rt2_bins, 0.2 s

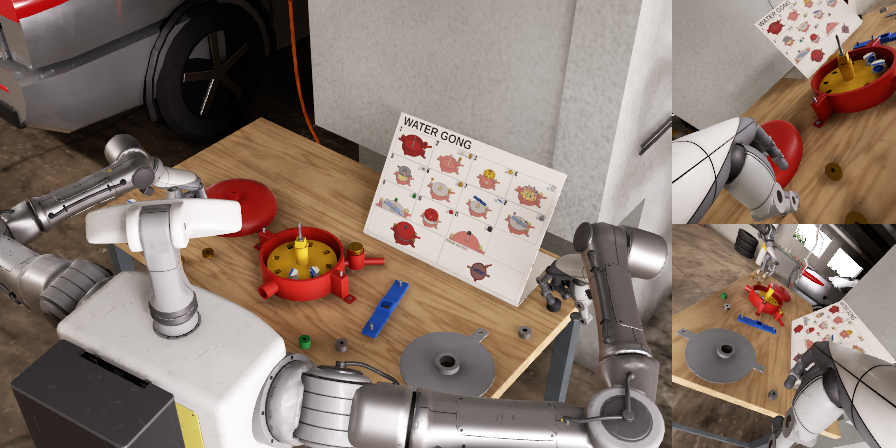R 613 -400 174, 0 1 -100, 39 92 1, 24, tips 15 23 122, 17 78 124, 7 47 80, -11 44 72. L 583 473 84, 1 -2 -100, -89 45 -1, 18, tips 15 -27 135, 17 -75 135, 7 -47 80, -11 -44 71. Base. Camera -535 -661 1273, 66 43 -62, 52 -85 -3

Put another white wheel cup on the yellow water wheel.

0 128 128 128 128 128 128 196 128 128 128 128 128 128 128 128 128 128 128 128 130 166 125 128 129 154 212 128 128 128 128 128 128 128 128 128 128 128 128 128 128 128
